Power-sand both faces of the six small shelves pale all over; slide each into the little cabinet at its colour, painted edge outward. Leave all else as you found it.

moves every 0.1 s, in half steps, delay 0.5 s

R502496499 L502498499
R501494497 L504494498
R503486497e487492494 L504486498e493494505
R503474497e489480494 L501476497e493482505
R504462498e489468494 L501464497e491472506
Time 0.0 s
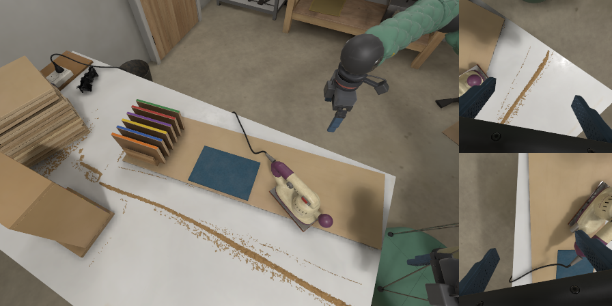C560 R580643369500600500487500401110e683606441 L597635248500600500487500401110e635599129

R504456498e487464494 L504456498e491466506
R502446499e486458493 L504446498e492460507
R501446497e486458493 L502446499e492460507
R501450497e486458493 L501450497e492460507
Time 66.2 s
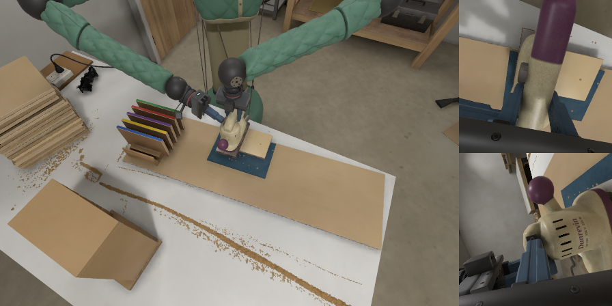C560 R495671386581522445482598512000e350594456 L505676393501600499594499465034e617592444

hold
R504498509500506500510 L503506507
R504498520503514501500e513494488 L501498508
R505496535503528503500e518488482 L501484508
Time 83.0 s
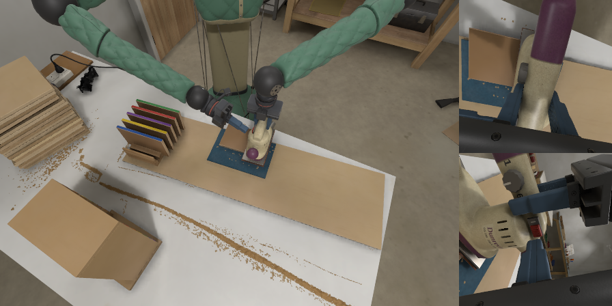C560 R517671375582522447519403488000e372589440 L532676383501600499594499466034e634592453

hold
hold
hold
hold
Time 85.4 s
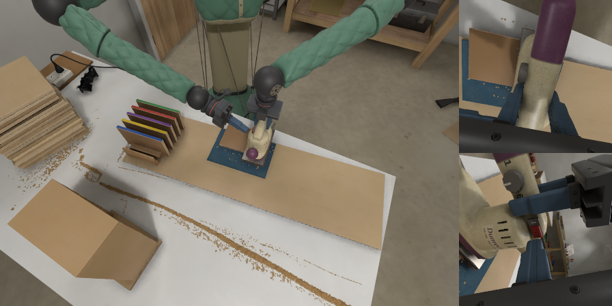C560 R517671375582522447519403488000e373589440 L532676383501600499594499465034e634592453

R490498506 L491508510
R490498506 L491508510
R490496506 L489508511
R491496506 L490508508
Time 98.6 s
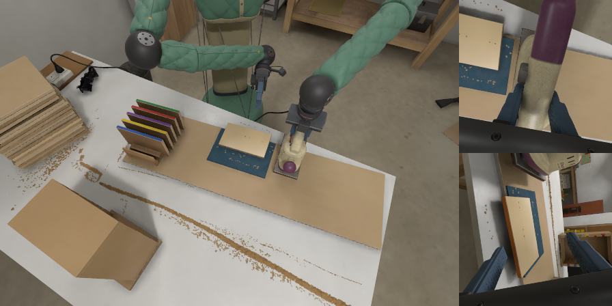C560 R535687418480537409492407464087e440616423 L565669364500600500594500465034e644591461

R499498503e507504501 Le487506488
R497498503499500498500
L499488503
R501496502500500500500
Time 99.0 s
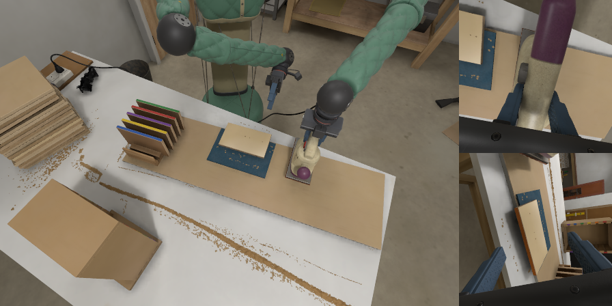C560 R544689420468537413488407465090e462604424 L573669360500600500594500465034e646591462

hold
hold
R497498503
hold
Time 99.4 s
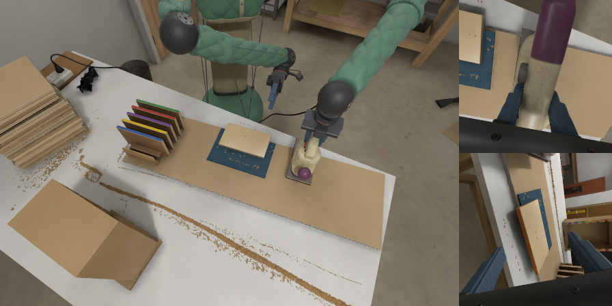C560 R544689420468537413487407465090e463604424 L573669360500600500594500465034e646591462

hold
R488502496498500501500e509482501
R471510488e510468498
R451520475496500502500e486478497
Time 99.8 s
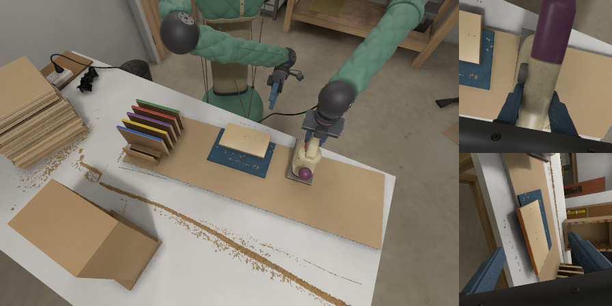C560 R544689420468538413487407465090e463604424 L573669360500600500594500465034e646591462

R432528465494500500500
R424532457492500501500
R428530456494500502500
R443522454496500502500
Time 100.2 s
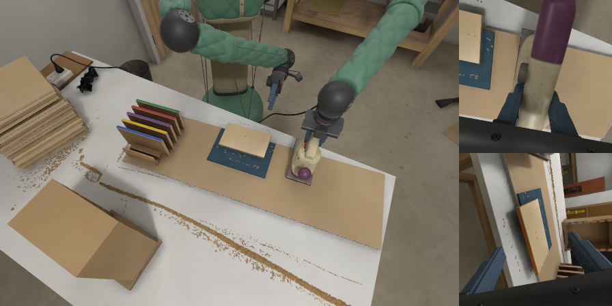C560 R542691419468537413488407466090e464600424 L573669360500600500594500465034e646591462

R458512454e455518496
R472504453498500501500e460516497
R477502453
R484498461
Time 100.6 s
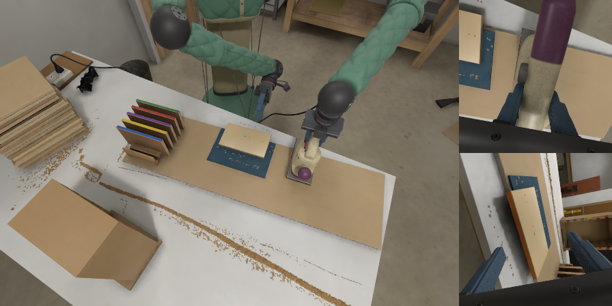C560 R527698410467532411489405470090e455599423 L573669360500600500594500465034e646591462

R486500471
R490498487
R497496497
R499496503
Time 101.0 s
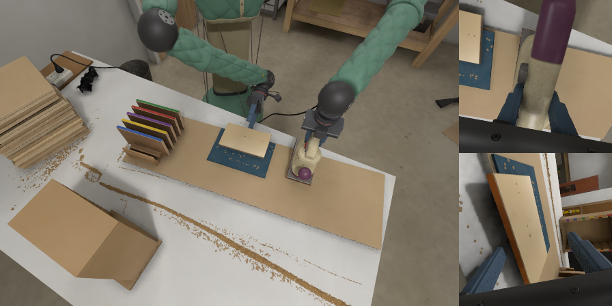C560 R521700400467531411489405471090e448600422 L573669360500600500594500465034e646591462

R499496503500500500485
hold
hold
hold
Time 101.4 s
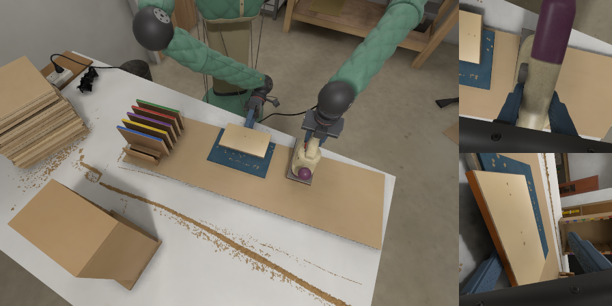C560 R519700395467531411490405471090e445599422 L573669360500600500594500465034e646591462

R499494503499500498464
hold
R496494502500500500460
R496494502500500500467
R499492503
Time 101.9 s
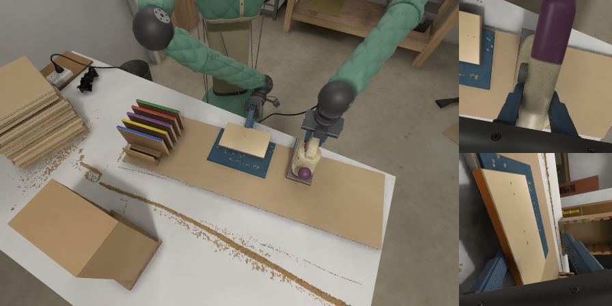C560 R519700395467531411490405471075e445599422 L573669360500600500594500465034e646591462

hold
hold
R497496503498500501494
hold
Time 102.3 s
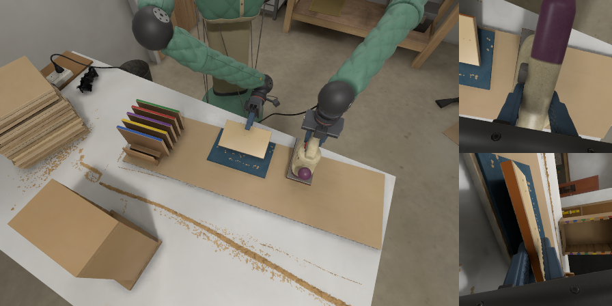C560 R519700395467531411489405471011e445598422 L573669360500600500594500465034e646591462

hold
hold
hold
hold
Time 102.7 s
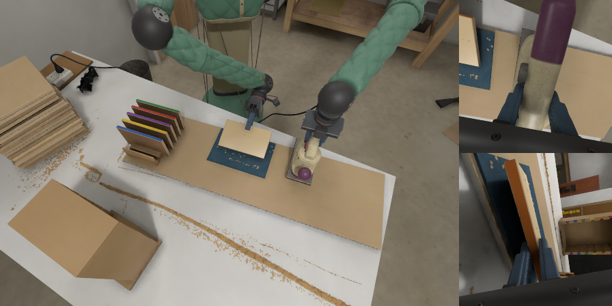C560 R519699395467531411489405471011e445598422 L573669360500600500594500465034e646591462

R496494502
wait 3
R496476502
R493454499
R475436482496500502500
R453430463493502503500
